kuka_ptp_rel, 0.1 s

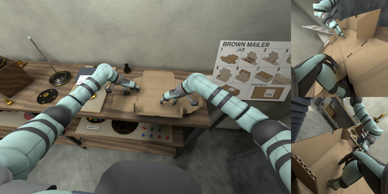R joints 48 33 -49 81 101 -73 -33, 481 -68 15, 7 0 -100, -2 100 0, 33, tips 13 7 105, 13 70 105, 5 37 63. L joints 44 28 -29 61 103 -79 -42, 544 136 0, 2 -11 -99, -22 97 -11, 25, tips 13 -13 90, 13 -66 91, 5 -37 63. Torso joints 308. Base. Head 6 50. Camera 98 10 579, 59 7 -80, 10 -99 -1

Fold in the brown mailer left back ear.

R: PTP_REL {A1 0.04, A2 -0.07, A3 0.00, A4 -0.15, A5 0.03, A6 -0.01, A7 -0.07}
R: GRIP(31.7)
L: PTP_REL {A1 0.12, A2 -0.25, A3 -0.12, A4 -0.12, A5 -0.19, A6 0.16, A7 0.11}
L: GRIP(25.7)
